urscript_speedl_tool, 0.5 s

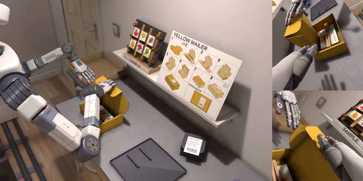R -195 902 1211, 9 94 33, 25 -34 91, 30, tips 55 104 74, 27 144 96, 4 154 102, -18 145 97, -40 123 85. L -373 925 1422, -4 100 4, -81 -5 58, 30, tips 56 -104 75, 27 -143 97, 4 -153 102, -17 -145 97, -40 -122 85. Base. Camera 1899, 0 58 81, 100 1 0

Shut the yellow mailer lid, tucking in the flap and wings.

speedl(in_tool([0.000, 0.012, -0.031, 0.00, 0.00, 0.00]), a=5) # right
rq_move(199) # right
set_thumb([0.000, 0.000, 0.000]) # right
set_index([0.000, 0.000, 0.000]) # right
set_middle([0.000, 0.000, 0.000]) # right
set_ring([0.000, 0.000, 0.000]) # right
set_little([0.000, 0.000, 0.000]) # right
speedl(in_tool([0.000, 0.000, 0.000, 0.00, 0.00, 0.00]), a=5) # left
rq_move(178) # left
set_thumb([0.000, 0.000, 0.000]) # left
set_index([0.000, 0.000, 0.000]) # left
set_middle([0.000, 0.000, 0.000]) # left
set_ring([0.000, 0.000, 0.000]) # left
set_little([0.000, 0.000, 0.000]) # left
set_base([0.000, 0.000, 0.000])
